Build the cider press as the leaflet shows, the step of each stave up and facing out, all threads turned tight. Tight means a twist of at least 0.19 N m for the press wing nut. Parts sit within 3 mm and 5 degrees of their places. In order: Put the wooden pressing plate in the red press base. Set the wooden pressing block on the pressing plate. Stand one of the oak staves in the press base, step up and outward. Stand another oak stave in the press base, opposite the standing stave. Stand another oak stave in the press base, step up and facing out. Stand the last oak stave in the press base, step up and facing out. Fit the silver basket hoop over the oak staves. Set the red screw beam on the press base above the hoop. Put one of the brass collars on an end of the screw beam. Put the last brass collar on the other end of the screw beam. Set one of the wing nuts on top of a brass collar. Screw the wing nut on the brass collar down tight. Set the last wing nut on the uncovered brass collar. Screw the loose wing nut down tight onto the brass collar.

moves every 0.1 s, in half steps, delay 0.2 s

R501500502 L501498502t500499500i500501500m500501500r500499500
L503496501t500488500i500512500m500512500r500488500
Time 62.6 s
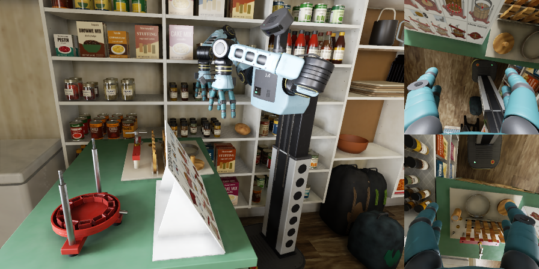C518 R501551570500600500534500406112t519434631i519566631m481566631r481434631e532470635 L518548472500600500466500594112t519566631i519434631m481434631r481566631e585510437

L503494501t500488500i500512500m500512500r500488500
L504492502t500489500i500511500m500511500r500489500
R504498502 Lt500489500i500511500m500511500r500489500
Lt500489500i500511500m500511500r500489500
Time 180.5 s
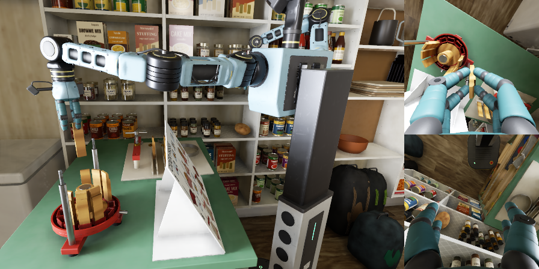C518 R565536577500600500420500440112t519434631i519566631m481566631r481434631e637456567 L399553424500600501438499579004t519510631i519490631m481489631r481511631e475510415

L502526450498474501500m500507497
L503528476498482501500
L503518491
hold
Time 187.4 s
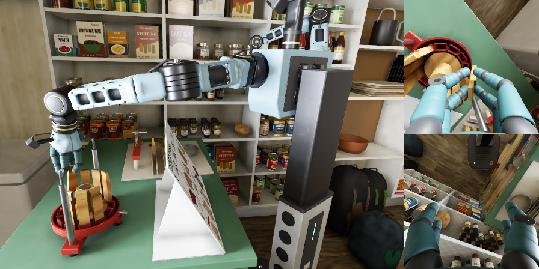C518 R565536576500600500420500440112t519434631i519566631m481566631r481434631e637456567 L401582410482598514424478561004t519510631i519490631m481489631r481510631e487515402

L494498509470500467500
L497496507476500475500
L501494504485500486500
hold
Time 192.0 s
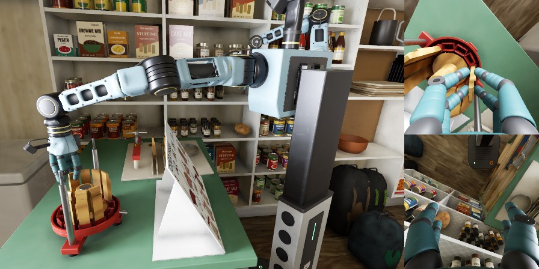C518 R565536577500600500420500440112t519434631i519566631m481566631r481434631e637456567 L400590411502600498422503563009t519513631i519488631m481489631r481511630e473513418

Lm500499499r500500499
Lm500498500r500501500
L504494499m500498500r500502501
L504482499m500497501r500504502
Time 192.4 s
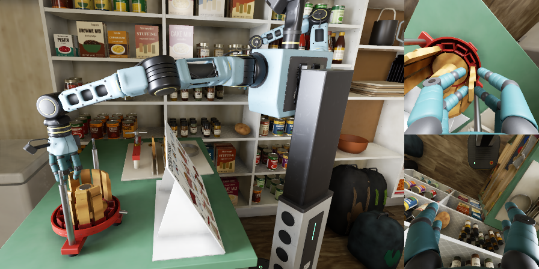C518 R565536577500600500420500440112t519434631i519566631m481566631r481434631e637456567 L400590411502600498422503563019t519517631i519482631m481488629r481512628e473513418

L503464501m500496502r500505503
L504432502500494500500
L503404505500488500500r500503501
L501396519500484500500
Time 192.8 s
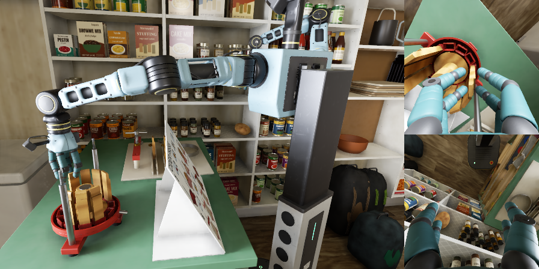C518 R565536577500600500420500440112t519434631i519566631m481566631r481434631e637456567 L400586411502600498422503563019t519517631i519482631m481484630r481516630e474513417

L497406538500482500500
L490436570500480500500m500499500
L483464596500478500500
L481490617500476500500
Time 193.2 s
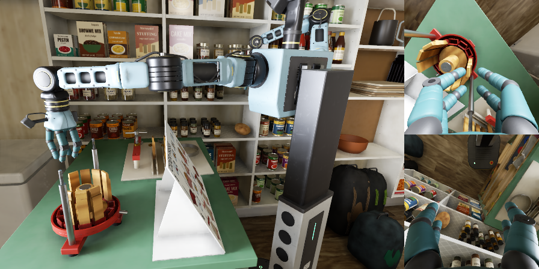C518 R565536576500600500420500440112t519434631i519566631m481566631r481434631e637456567 L399570415501600498417502556019t519517631i519482631m481483631r481518631e475511414

L480506627500476500500
L488516632501476502500
L498518632501474502500
L517520631503474501500
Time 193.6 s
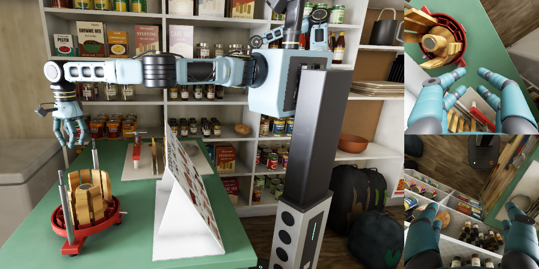C518 R565536577500600500420500440112t519434631i519566631m481566631r481434631e637456567 L395569434502600498410502544019t519517631i519482631m481482631r481518631e471510421

L530520630503474501500
L546520624501476502500
L558520620501476502500
L570520614500476500500
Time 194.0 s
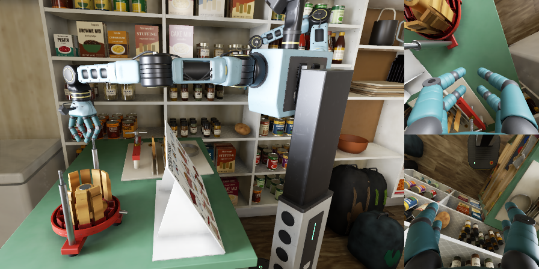C518 R565536577500600500420500440112t519434631i519566631m481566631r481434631e637456567 L397573457501600499405502530019t519517631i519482631m481482631r481518631e468511427

L578520611502474499500
L582520609502474499500e495496513
Re495496503 L583522608503474501500e492496520
L583522608503476501500e488498528
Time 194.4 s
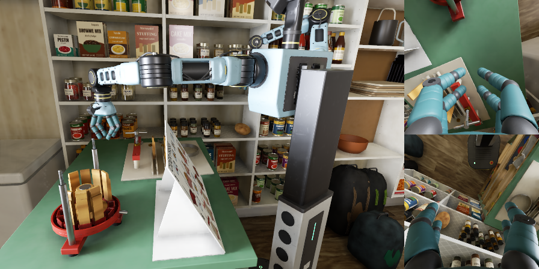C518 R565536577500600500420500440112t519434631i519566631m481566631r481434631e637456567 L408576476501600499401501516019t519517631i519482631m481482631r481518631e467511428

L583522608502476499500e484500537
L582520606502476499500
L582520606502474499500
L582520606500474500500
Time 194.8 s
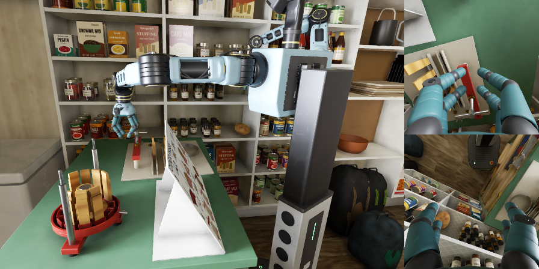C518 R565536577500600500420500440112t519434631i519566631m481566631r481434631e637456567 L422581494500600499400500502019t519517631i519482631m481482631r481518631e466511432

L580520607501476502500
L575520599501478502500
L566520586503480501500
L547524558502484499500
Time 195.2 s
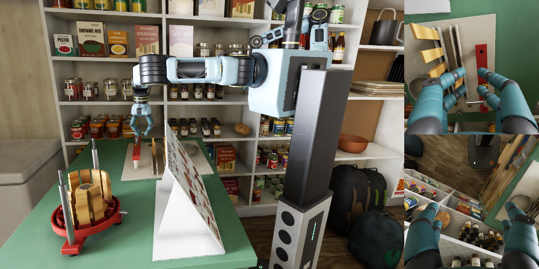C518 R565536577500600500420500440112t519434631i519566631m481566631r481434631e637456567 L434584513500600499401500487019t519517631i519482631m481482631r481518631e463511442

L528526534502488499500
L515520514
hold
hold
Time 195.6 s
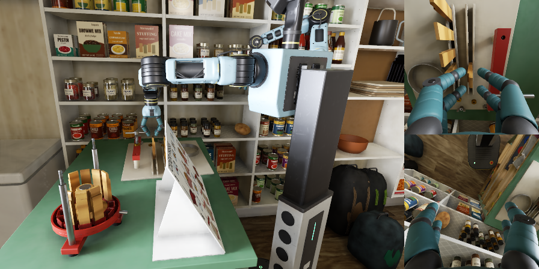C518 R565536577500600500420500440112t519434631i519566631m481566631r481434631e637456567 L442589523500600500402500478019t519517631i519482631m481482631r481518631e462513451

hold
hold
L502512499
L501524497
L502534496500502500500e499504513
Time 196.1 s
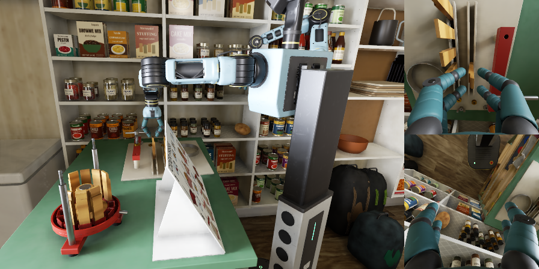C518 R565536577500600500420500440112t519434631i519566631m481566631r481434631e637456567 L442589523500600500403500478019t519517631i519482631m481482631r481518631e462514452

L502534496t500495500i500505500m500505500r500495500
L502526499
L502516499t500494500i500505500r500495500
Li500505500m500505500r500495500
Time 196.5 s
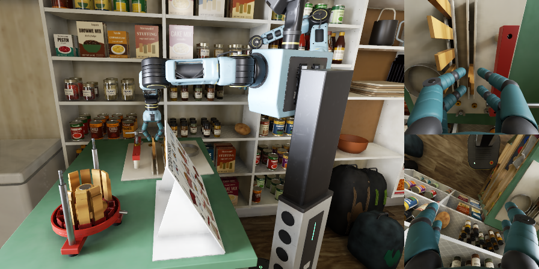C518 R565536577500600500420500440112t519434631i519566631m481566631r481434631e638457567 L442594523500600500402500478017t519516631i519483631m481483631r481517631e462514453

Lt500493497i500511496m500510496r500490496
Lt500499500i500502500m500502500r500498500
Lm500501500
hold
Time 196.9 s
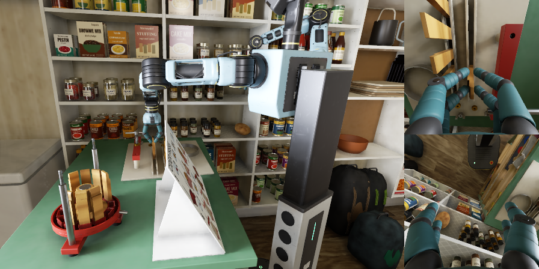C518 R565536577500600500420500440112t519434631i519566631m481566631r481434631e638457567 L442597523500600500402500478003t519509631i519490631m481489631r481511631e462515453

Lm500502500r500498500
hold
Lm500503500
L502500499r500497500
hold
Lm500503499r500497499
hold
Lm500504499r500497498
L502500499
Lr500496499
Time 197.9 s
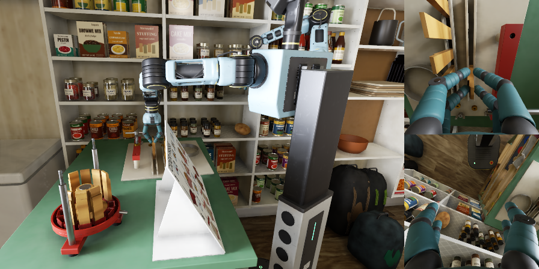C518 R565536577500600500420500440112t519434631i519566631m481566631r481434631e638457567 L442597523500600500402500478004t519510631i519490631m481489632r481511632e462515453

L503490498m500504498r500496498
L503474498
L502442496501510502500r500495498
L502408492500526500500
L502388474500544500500
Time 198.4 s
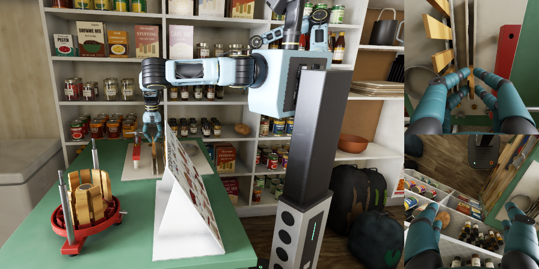C518 R565536577500600500420500440112t519434631i519566631m481566631r481434631e638457567 L442595523500600500402500479004t519510631i519490631m481489632r481511631e462515453

L503390447499554498500
L501408417499560498500m500505498
L498432387497564499500r500495498
L496454367497566499500
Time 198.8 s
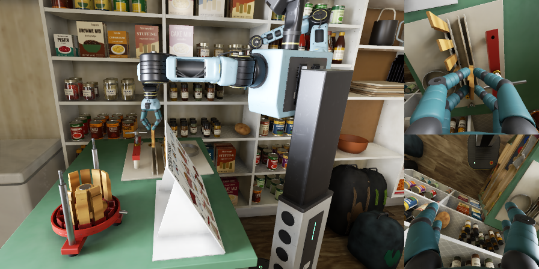C518 R565536577500600500420500440112t519434631i519566631m481566631r481434631e638457567 L442577518500600500400500503004t519510631i519490631m481489631r481511631e463510446

L495466358497568499500r500494498
L491472356499568498500
L484472356497568499500
L476472359497568499500m500506498
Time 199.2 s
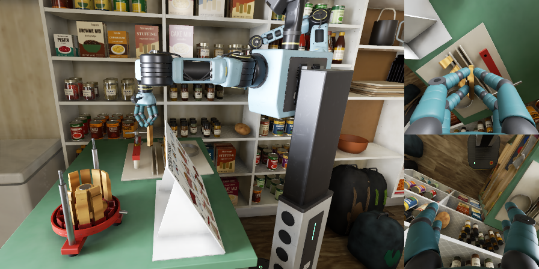C518 R565536577500600500420500440112t519434631i519566631m481566631r481434631e638457567 L441569496500600500408500539004t519510631i519490631m481489631r481511631e468510427

L468472360497568499500
L460472360497568499500r500494498
L454474362497568499500m500506497
L449472365497568499500e540512463
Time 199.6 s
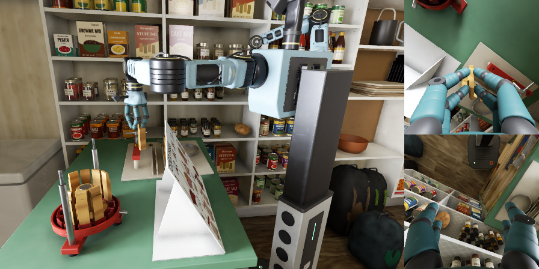C518 R565536577500600500420500440112t519434631i519566631m481566631r481434631e637457567 L436565473500600499430501572004t519510631i519490631m481489631r481511631e478512411

L445472366496568501500
L446472367497568502500r500493498
L445474366497568502500
L445472366498566501500m500507498
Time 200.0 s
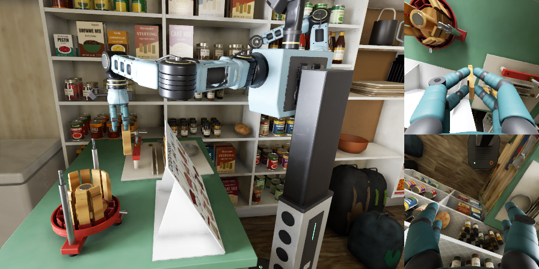C518 R565536577500600500420500440112t519434631i519566631m481566631r481434631e637456567 L427560451500600498463501593004t519510631i519490631m481489631r481511631e485514404

L445472366497566502500e505502497
L445472366497568502500
L445472366497568502500
L445472366497568502500
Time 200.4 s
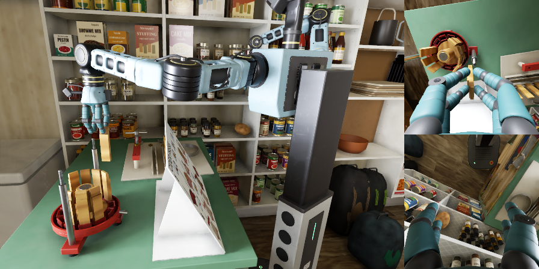C518 R565536577500600500420500440112t519434631i519566631m481566631r481434631e637456567 L417556429499600498500502600004t519510631i519490631m481489631r481510632e488513401

L444472369497568502500r500493497
L452484380497562502500m500508497
L460502399497554502500
L472522427497544502500
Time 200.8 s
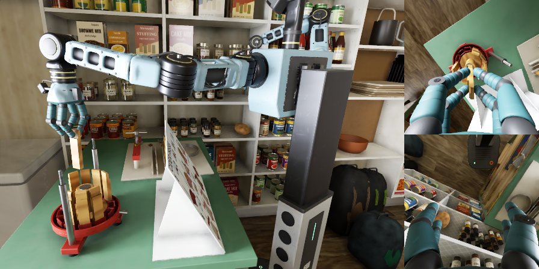C518 R565536577500600500420500440112t519434631i519566631m481566631r481434631e637456567 L407551407498600499538502592004t519510631i519490631m481489631r481510632e485512404

L484538455497536502500
L494536477497524502500
L500522490498514504500
hold
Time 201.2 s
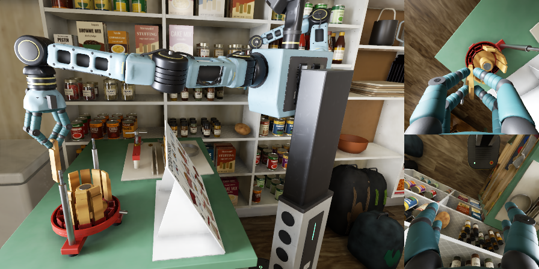C518 R565536577500600500420500440112t519434631i519566631m481566631r481434631e637456567 L402556395497600499560503580004t519510631i519490631m481489631r481510631e479510410

Lm500509496r500493496
hold
hold
hold
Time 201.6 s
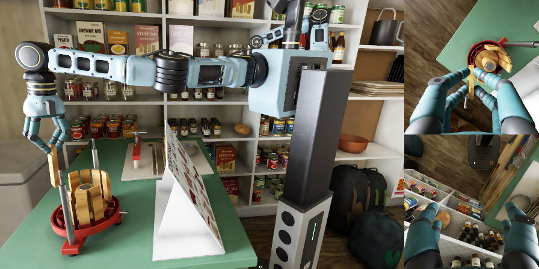C518 R565536577500600500420500440112t519434631i519566631m481566631r481434631e637456567 L402558394496600498563504577004t519510631i519490631m481490631r481510631e480510409

Lr500492497
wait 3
L504512499499500498500r500491497
L507530500
L507560500501500497500
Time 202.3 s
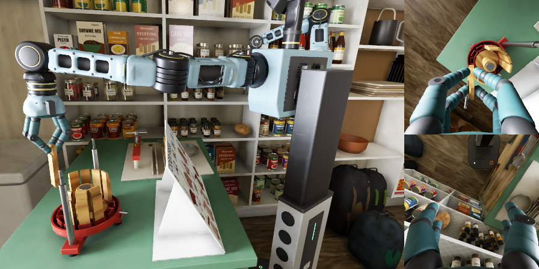C518 R565536577500600500420500440112t519434631i519566631m481566631r481434631e637456567 L402558394496600498563504577004t519510631i519490631m481490631r481511631e480510409

L506586498
L506600498r500491497
L504598499e493518512
L504578499
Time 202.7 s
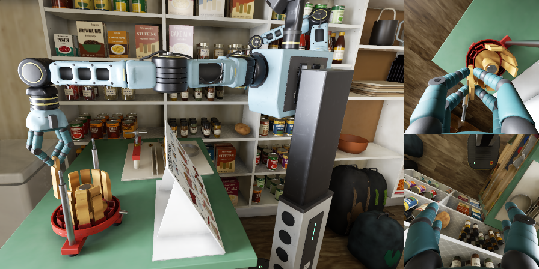C518 R565536577500600500420500440112t519434631i519566631m481566631r481434631e637456567 L403569394497600498563503577004t519510631i519490631m481490631r481511631e480511409

L503558498
L503542498r500490497
L504536499
L504532499r500490496
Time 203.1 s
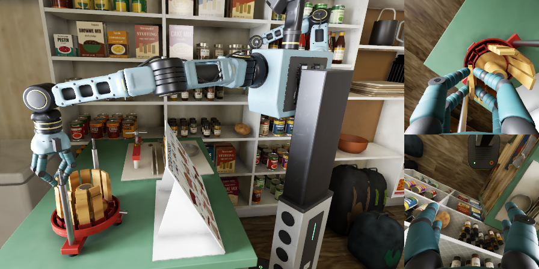C518 R565536577500600500420500440112t519434631i519566631m481566631r481434631e637457567 L403582394497600498563503577004t519510631i519490631m481490631r481511631e478513411

L504528499
Lm500507498
L501520497m500505500r500488495
L498518494m500503501
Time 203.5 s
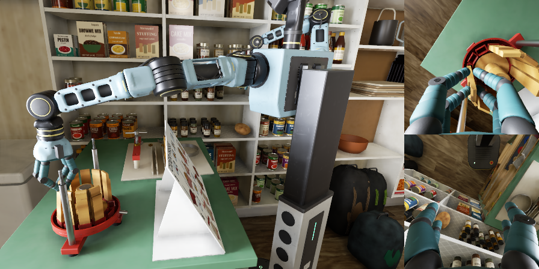C518 R566536577500600500420500440112t519434631i519566631m481566631r481434631e637456567 L403586395497600498563503577004t519510631i519490631m481494628r481513632e477514413

Lm500502502r500485494
Lm500500503r500483493
Lm500498504r500482493
L498512494m500497504r500481492
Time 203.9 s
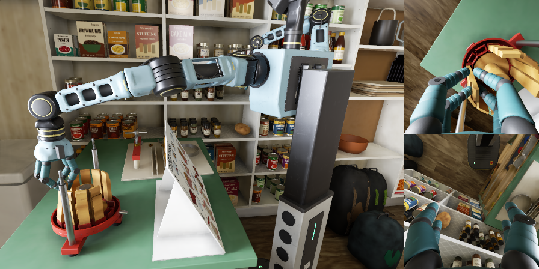C518 R566537577500600500420500440112t519434631i519566631m481566631r481434631e637456567 L403586395497600497563504577004t519510631i519490631m481496627r481515633e476514414

L498504494m500496505r500480492
L498492494m500495505r500479491
L501478494m500494505r500479491
L502468496r500481491
L503464498
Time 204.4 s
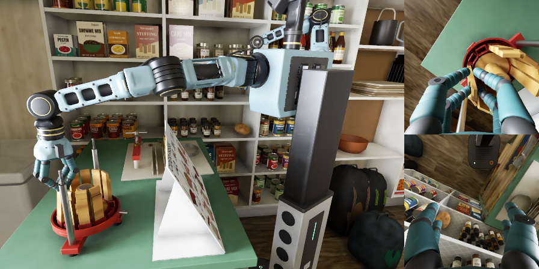C518 R566537577500600500420500440112t519434631i519566631m481566631r481434631e637456567 L403586395497600497563504577004t519510631i519490631m481493630r481512632e476514413

L506468501m500506498r500490494
L507478503m500509496r500493496
Lm500511495r500495497
Lm500512495r500497499
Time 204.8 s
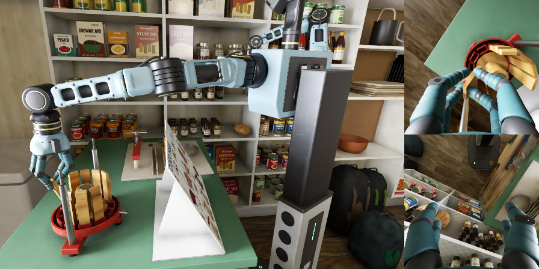C518 R565536576500600500420500440112t519434631i519566631m481566631r481434631e637457567 L402581394497600498563503577004t519510631i519490631m481482636r481501627e479513410

Lm500513494r500499499
Lm500514494r500499500
Lm500515494r500499500
Lm500514494r500499500
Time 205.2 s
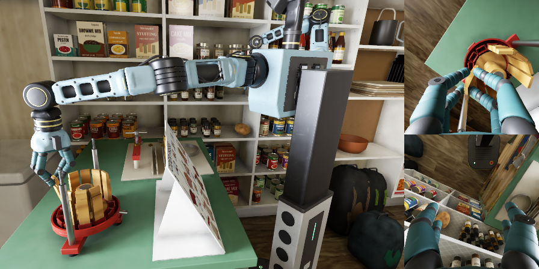C518 R565536577500600500420500440112t519434631i519566631m481566631r481434631e637456567 L403580394497600498563503577004t519510631i519490631m481483634r481503628e479513410

Lm500514494r500499500
Lm500514494
Lm500513494
hold
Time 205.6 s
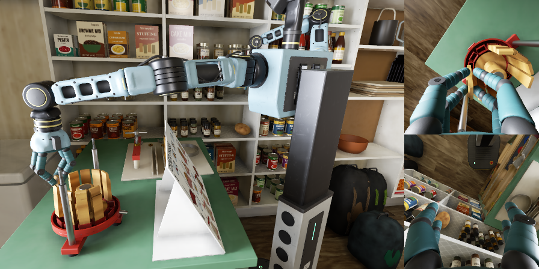C518 R565536577500600500420500440112t519434631i519566631m481566631r481434631e637457567 L403580394497600498563503577004t519510631i519490631m481488631r481509631e479513410

hold
hold
L504504502493500497500r500493497
L505512507488500493500m500509496r500492497
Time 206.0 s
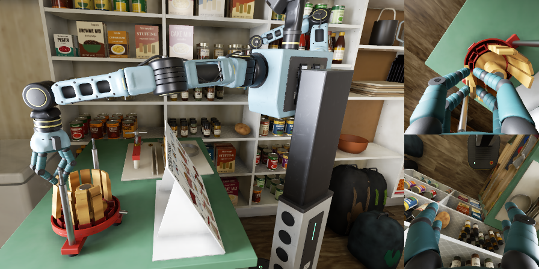C518 R565536577500600500420500440112t519434631i519566631m481566631r481434631e637456567 L403580394497600498563503577004t519510631i519490631m481491630r481512632e479513410

L504518509484500491500
L504518509483500490500r500491497
L503512505m500508497
L504506502493500497500r500490496
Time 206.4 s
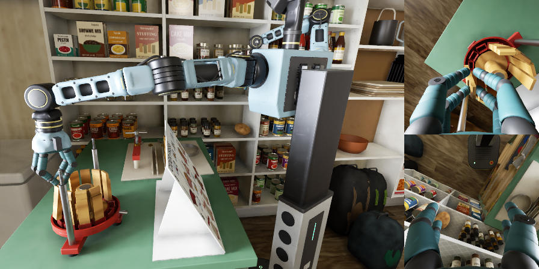C518 R565536577500600500420500440112t519434631i519566631m481566631r481434631e637457567 L403582395500600493563505577004t519510631i519490631m481491630r481512632e477513412

hold
Lm500508497r500490496
Lr500490496
Lm500508497
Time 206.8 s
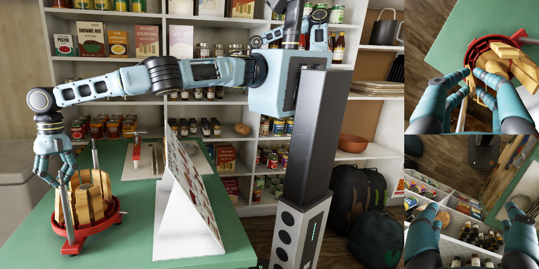C518 R565536577500600500420500440112t519434631i519566631m481566631r481434631e637456567 L403584395503599488564507577004t519510631i519490631m481491630r481512632e475513414

Lr500489496
Lm500508497
hold
hold
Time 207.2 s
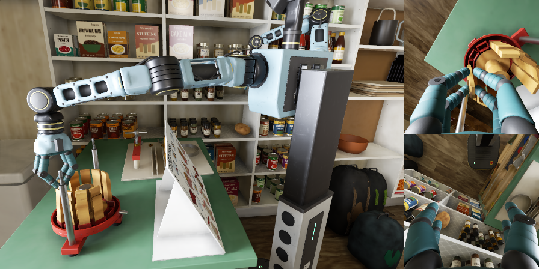C518 R565536577500600500420500440112t519434631i519566631m481566631r481434631e637457567 L403584395503599488564508577004t519510631i519490631m481490631r481511631e475513414

hold
L503494498507498503500
L504492495515496504500
L503488491524496508500
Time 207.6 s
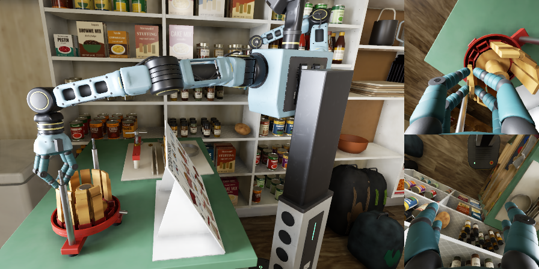C518 R565536577500600500420500440112t519434631i519566631m481566631r481434631e637456567 L403584395503599488564508577004t519510631i519490631m481490631r481511631e475513414

L505488489528496510500r500489495
L505486489528496510500
L503488491524496508500
L504490495518498505500
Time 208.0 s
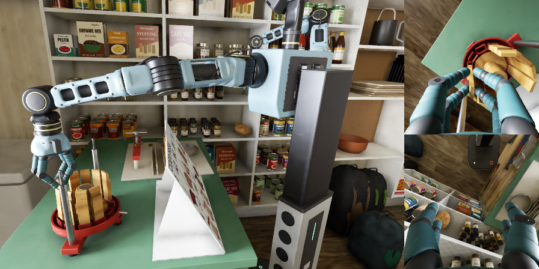C518 R565536577500600500420500440112t519434631i519566631m481566631r481434631e637456567 L403583394500600499562501579004t519510631i519490631m481490631r481510631e476513413

hold
L503496501
hold
hold
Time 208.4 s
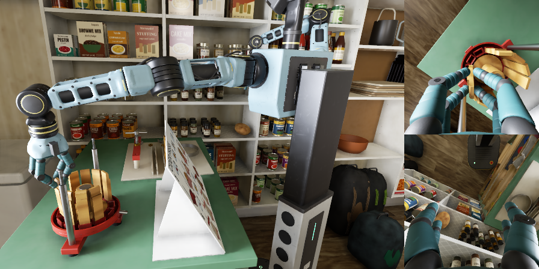C518 R565536577500600500420500440112t519434631i519566631m481566631r481434631e637457567 L402581394496599511561494579004t519510631i519490631m481490631r481510631e475514414

hold
hold
hold
L509500503491500501500
L509500503485502503500
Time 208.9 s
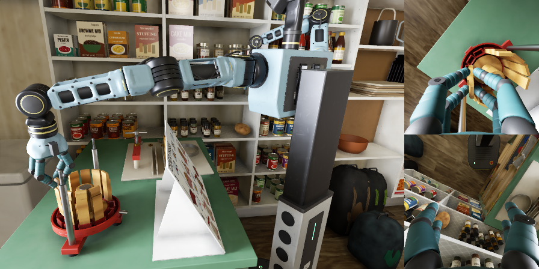C518 R565536577500600500420500440112t519434631i519566631m481566631r481434631e637457567 L402581394496599511561493579004t519510631i519490631m481490631r481510631e475514415

L507496503486502505500m500510496
hold
L504496502497500502500
hold
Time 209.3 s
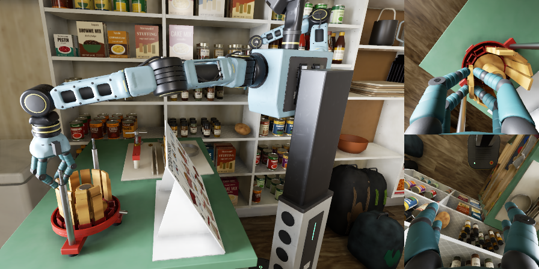C518 R565536577500600500420500440112t519434631i519566631m481566631r481434631e637457567 L403582394496600505561499579004t519510631i519490631m481490631r481510631e479513410

L503498501
hold
hold
L506498501494502499500
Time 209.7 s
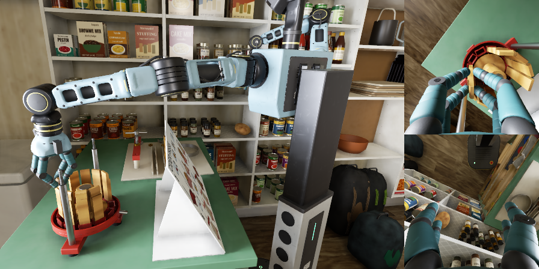C518 R565536577500600500420500440112t519434631i519566631m481566631r481434631e637457567 L403582394495600504561500579004t519510631i519490631m481490631r481510631e480513409

L506498501490504500500
hold
Lm500510495
hold
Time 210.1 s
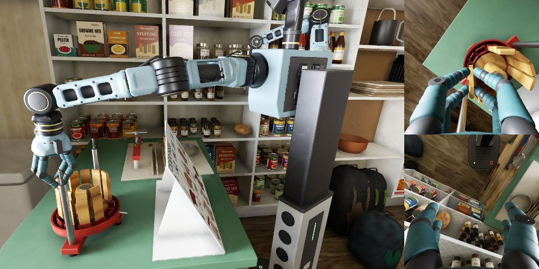C518 R565536577500600500420500440112t519434631i519566631m481566631r481434631e637457567 L403582394495600500562503578004t519510631i519490631m481490631r481510631e480513409

hold
hold
hold
L504506499500502500500m500511496
L504514499
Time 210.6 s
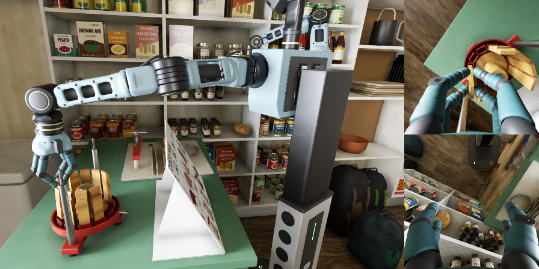C518 R565536577500600500420500440112t519434631i519566631m481566631r481434631e637457567 L403582394495600499563504578004t519510631i519490631m481489631r481510631e480513409

L504520499
L503518501
L502512499
hold
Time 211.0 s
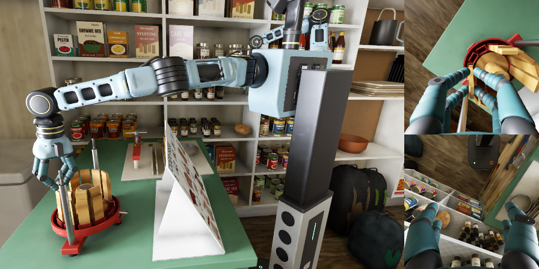C518 R565536577500600500420500440112t519434631i519566631m481566631r481434631e637457567 L403584394495600499563503577004t519510631i519490631m481490631r481510631e480513409

L504500499
hold
hold
hold
